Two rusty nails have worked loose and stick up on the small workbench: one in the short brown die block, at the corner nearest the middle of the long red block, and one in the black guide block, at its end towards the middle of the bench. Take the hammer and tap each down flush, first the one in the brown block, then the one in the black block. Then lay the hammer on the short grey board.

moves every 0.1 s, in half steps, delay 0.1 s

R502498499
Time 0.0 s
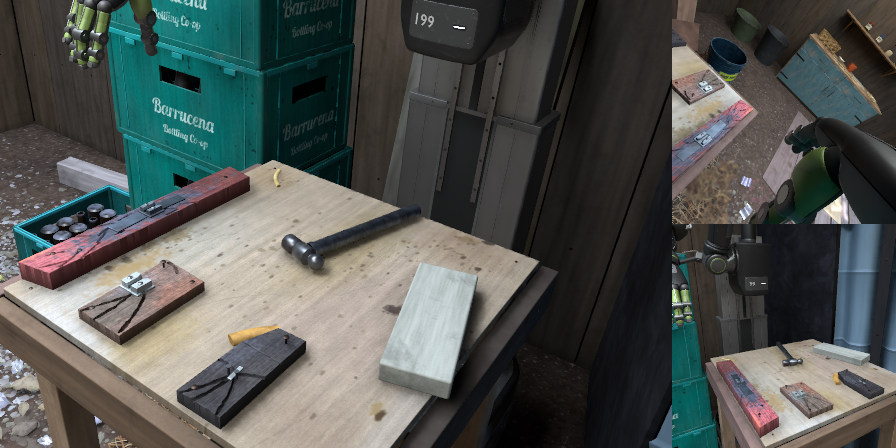C531 R433562469500600500442500418084t516498613i525600610m507602614r489602610l471598591e507471488

R505500496500502500500t500506500i500495502m500494500r500494501l501496502
R506500490498504501500t500512500i500490503m500488500r500489501l501492504
R509502478496506500500i500490503m500488500r500489501
R509504467492506502500t500511500i500490502m500488500r500488500l500493503
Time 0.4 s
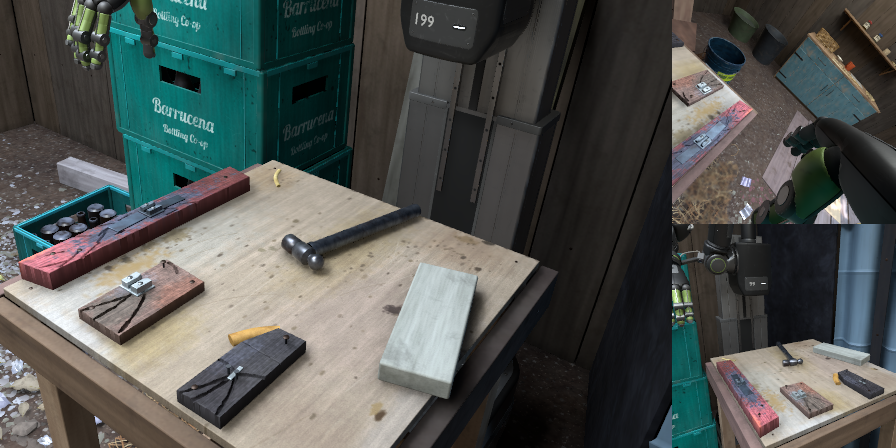C531 R433562467500600499441499420072t516506614i525594612m506594614r489594611l471593593e507471488

R509506449485508501500t500503500i500496501m500500499r500496500l500496502
R510510427474508501500t500509500i500496501m500498500r500496500l500495502
R509512407461506501500t500501500i500501500m500497500r500498500l500501500
R509516396453506500500t500503500i500496501m500494501r500497500l500497501
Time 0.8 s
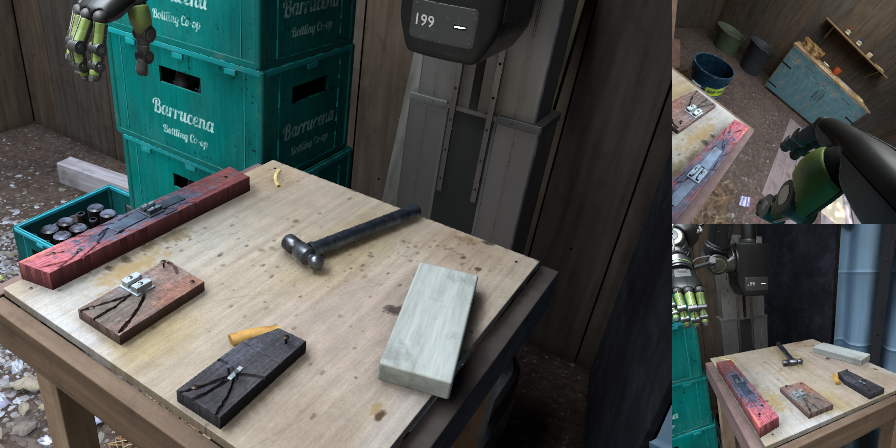C531 R435564455499599485437488424058t516514614i525587613m506589614r489586611l471587596e507472487

R506516391446508499500i500499500m500499500
R507518393442512499500t501515498i499492501m500497500
R515518400441518497500t500501500i500499500e461548459
R522520412443524496500t500506499i500498500m500497500e473552453
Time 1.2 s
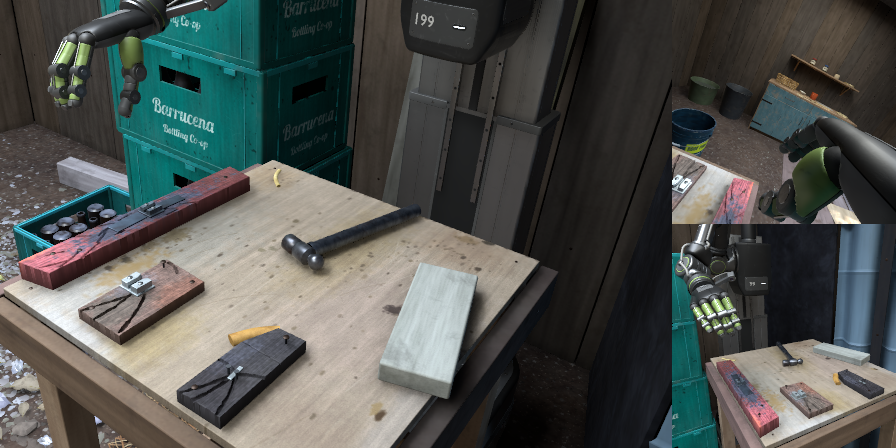C531 R436567432499587450431463438048t516520613i525583614m506585614r489584611l471585597e498477485

R533520425446532493500t500495500m500499500
R543520442450538488500t500497500
R554520459457544485500i500503500
R562520473466546480500
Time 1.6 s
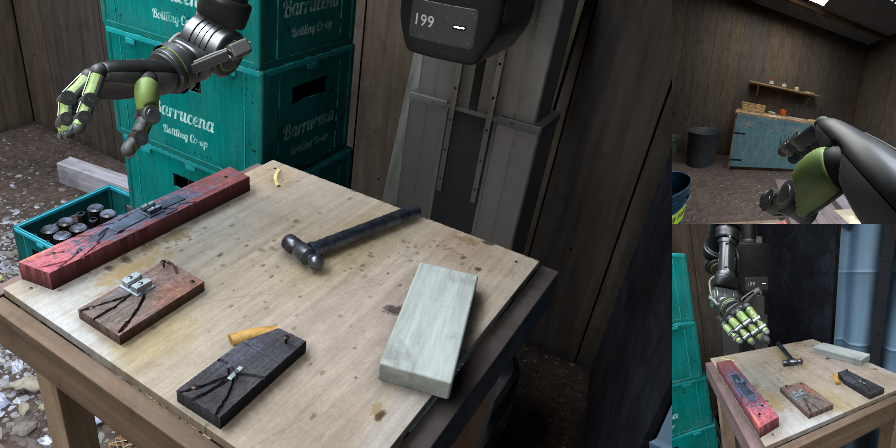C531 R443571417488563424418451472047t516518613i525579614m506583614r489584611l471585597e494486476

R571520486474550477500
R578520496481550474500
R585520506490552469500
R590520513500552462500
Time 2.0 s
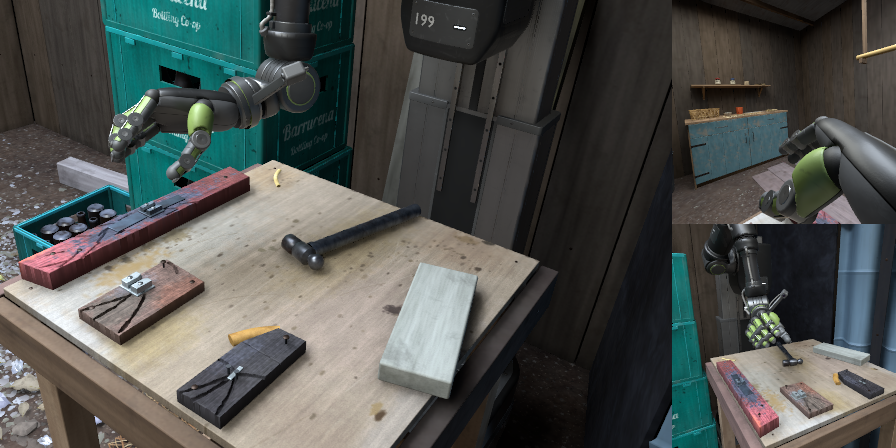C531 R457575414470554421407464511049t516517613i525583614m506583614r489584611l471585597e496490472

R594518520510548460500
R594516526519544456500
R595516532527542454500
R594514535535538452500
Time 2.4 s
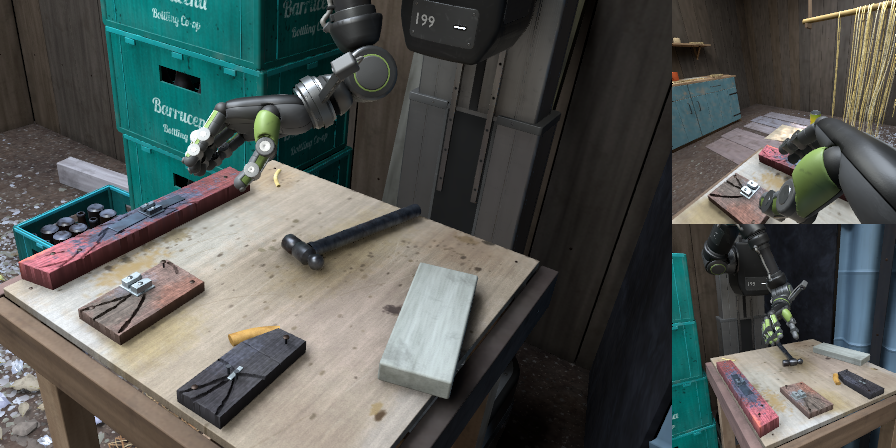C531 R476580420464570438409489541050t516517613i525583614m506583614r489584611l471585597e498488472

R591516539540532454500
R587516539543530455500
R580516538544528457500
R574516536543526460500
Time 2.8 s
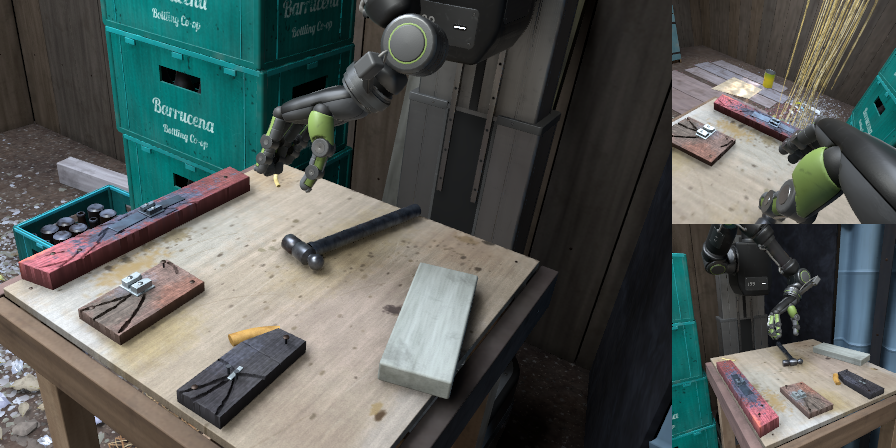C531 R495584428478593469420501560050t516517613i525583614m506583614r489584611l471585597e494490473

R563516530537524467500
R551514523530522475500
R533512513521516483500
R519508507512510492500
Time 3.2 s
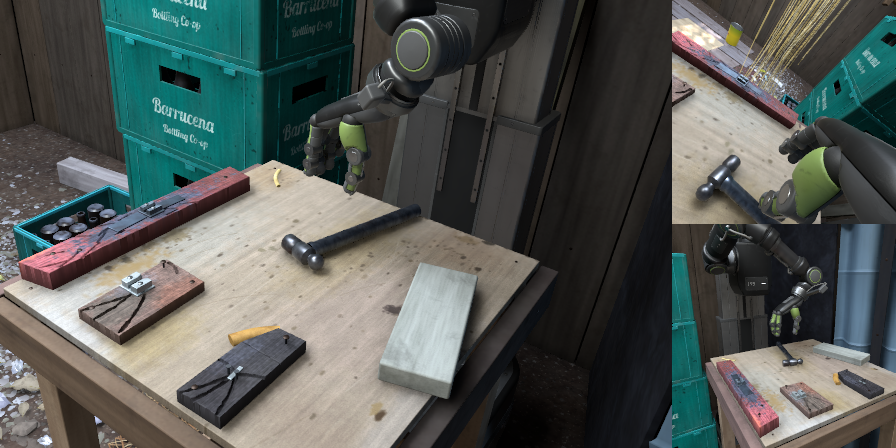C531 R508587435497600495431501573050t516517613i525583614m506583614r489584611l471585597e492497470

R510504502505506497500
R508502503504506498500
R505502502
R503502501499502498500
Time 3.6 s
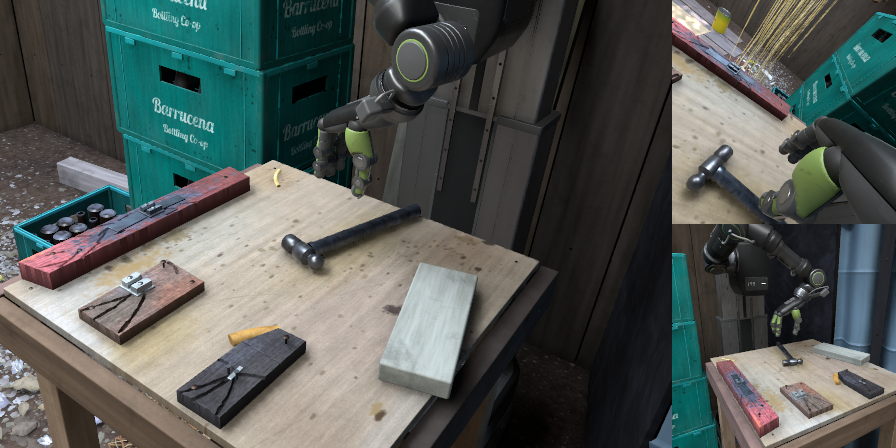C531 R510588436500600500435500576050t516517613i525583614m506583614r489584611l471585597e492500468

hold
hold
Rt500501500i500499500m500499500l500502499
R506510504t500505500i500495500m500495500r500495500l501498501
R513522505l501494502
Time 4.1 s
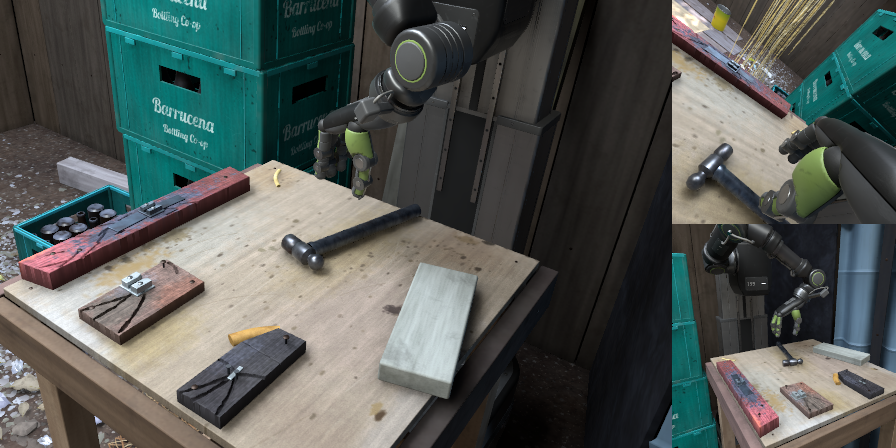C531 R510588436500600500435500576049t516517613i525583614m506583614r489584611l471585597e492500468

R518540505501502502500i500498500m500495500r500495500
R518552505t500503500r500497500l500498501
R513556505r500498500l500498501
R509552505t500499500i500505500
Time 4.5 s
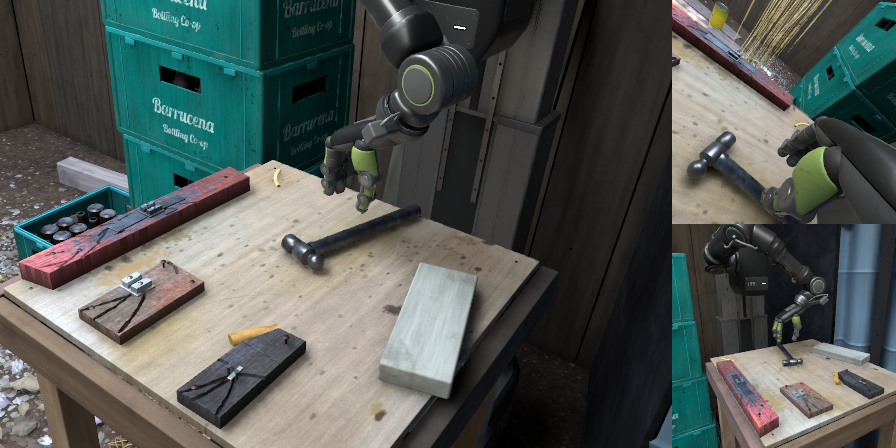C531 R513596437500600500436500577040t516522613i525579614m506578614r489578611l472579598e494505465

R505546502t500507498i500499500m500497499
R504540503t500501500i500502500m500499500
R503534501i500497500
R501530502m500501500
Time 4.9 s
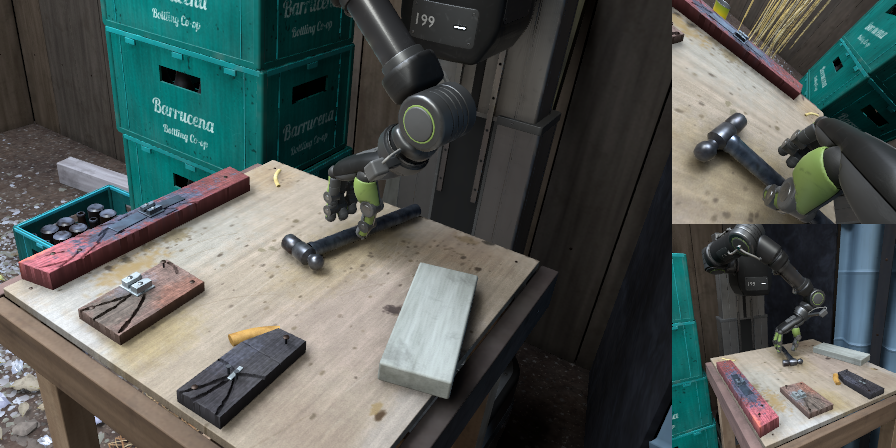C531 R515606437500600500436500577036t516526612i525580614m506575614r489578611l472577599e496511462

R500524500i500497500m500501500
R500518500i500499500
R501512502
hold
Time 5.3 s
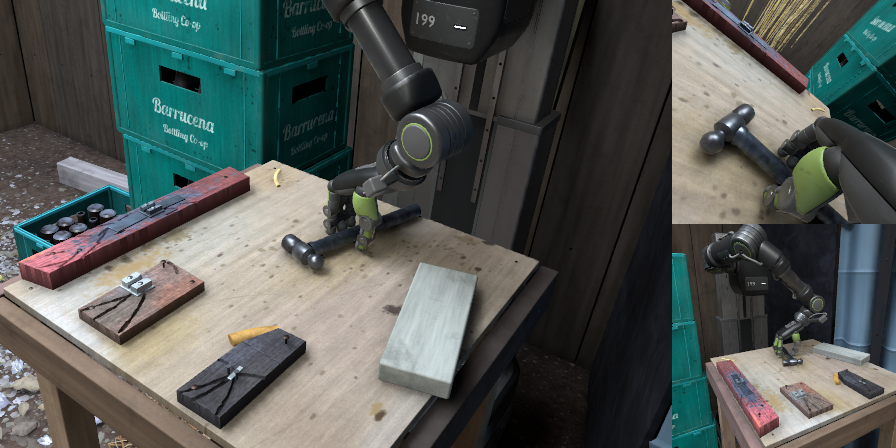C531 R515610437499600500436500577037t516524613i525578614m506577614r489578611l472577599e497514461

hold
R502504499i500503500
R502496499502502499500t501508498i500500501m500499500
R502494499t502517495i500494500m500496499
Rt502524493i499489500m500494499
